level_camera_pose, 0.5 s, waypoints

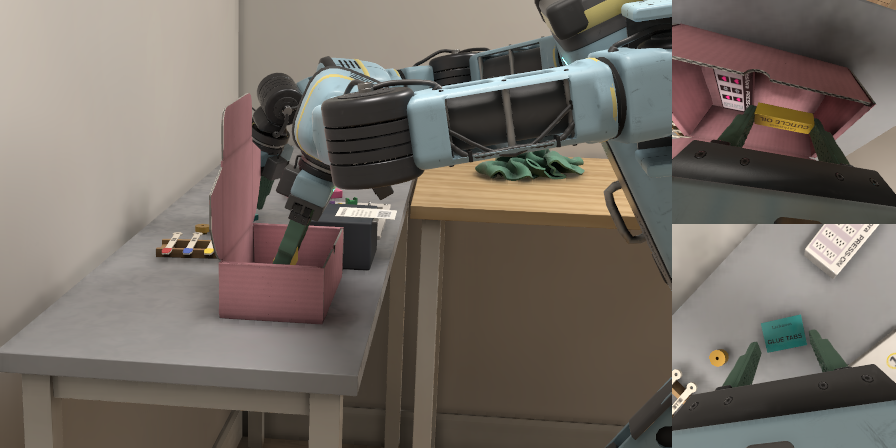R -150 439 1903, -31 92 23, 59 0 81, 68. L -57 400 1444, -35 93 4, -12 0 -99, 74. Base. Camera 1250, 1 24 97, 100 -2 0
R462610726469592523559500581068 L486600611465593504488500401074 B500500500

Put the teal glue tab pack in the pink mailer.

R461614727469592523559500581086 L486612611465594504488500401070
